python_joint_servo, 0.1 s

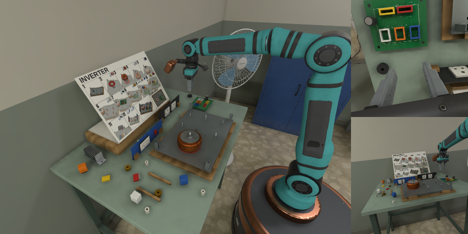R joints -11 9 93 0 79 -16, 729 133 932, -1 1 -100, -46 89 1, 44. Base. Camera 77 818 1385, 62 -53 -58, -66 -75 -1
arm.servo_j([-0.194, 0.149, 1.618, 0.006, 1.376, -0.287])
arm.gripper.move(0.044)
base.move(0.000, 0.000, 0.000)

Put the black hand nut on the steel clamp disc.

arm.servo_j([-0.120, 0.217, 1.594, 0.000, 1.326, -0.416])
